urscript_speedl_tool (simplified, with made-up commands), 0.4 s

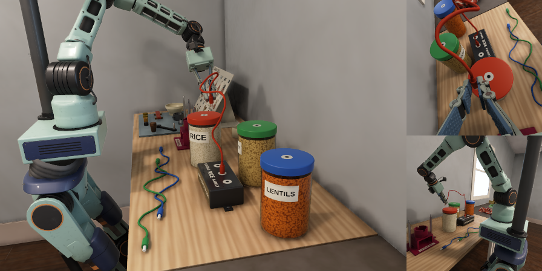R 14 231 1160, 21 78 -60, -98 14 -17, 14. Base. Camera 487, -1 32 95, 100 4 0

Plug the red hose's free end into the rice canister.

speedl(in_tool([0.004, 0.066, 0.036, -0.13, 0.46, -0.28]), a=5)
rq_move(255)
set_base([0.000, 0.000, 0.000])
